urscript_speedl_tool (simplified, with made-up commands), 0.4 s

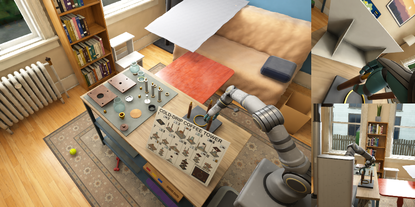R 325 909 656, 0 100 1, -93 0 -37, 31, tips 12 18 104, 18 61 106, 3 61 106. Base. Camera 1063, -1 75 66, 100 1 0

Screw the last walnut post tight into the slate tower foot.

speedl(in_tool([0.001, -0.001, 0.000, 0.00, 0.00, -1.20]), a=5)
rq_move(158)
set_thumb([0.000, 0.000, 0.000])
set_index([0.000, 0.000, 0.000])
set_middle([0.000, 0.000, 0.000])
set_base([0.000, 0.000, 0.000])
